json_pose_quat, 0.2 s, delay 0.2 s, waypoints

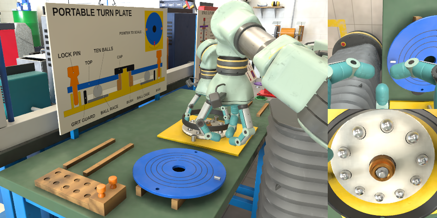R 432 -107 66, 0 0 -100, -84 -54 0, 142, tips 0 -79 147, 74 43 144, -74 43 144. L 339 325 169, 0 -1 -100, 96 28 -1, 24, tips 0 20 132, 17 -10 132, -17 -10 133. Base. Camera 318 903 424, 26 -92 -31, -96 -27 1
{"right": {"position": [0.432, -0.107, 0.066], "rotation": [0.000, 0.877, -0.480, -0.002], "gripper": 0.142, "thumb": [0.000, -0.079, 0.147], "index": [0.074, 0.043, 0.144], "middle": [-0.074, 0.043, 0.144]}, "left": {"position": [0.339, 0.325, 0.169], "rotation": [0.001, 0.598, 0.801, -0.004], "gripper": 0.024, "thumb": [0.000, 0.020, 0.132], "index": [0.017, -0.010, 0.132], "middle": [-0.017, -0.010, 0.133]}, "base": [0.000, 0.000, 0.000]}

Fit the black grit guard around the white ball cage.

{"right": {"position": [0.431, -0.106, 0.063], "rotation": [-0.001, 0.877, -0.480, -0.003], "gripper": 0.141, "thumb": [0.000, -0.084, 0.145], "index": [0.085, 0.046, 0.139], "middle": [-0.087, 0.048, 0.137]}, "left": {"rotation": [0.000, 0.599, 0.801, -0.003], "gripper": 0.023, "middle": [-0.017, -0.010, 0.132]}, "base": [0.000, 0.000, 0.002]}
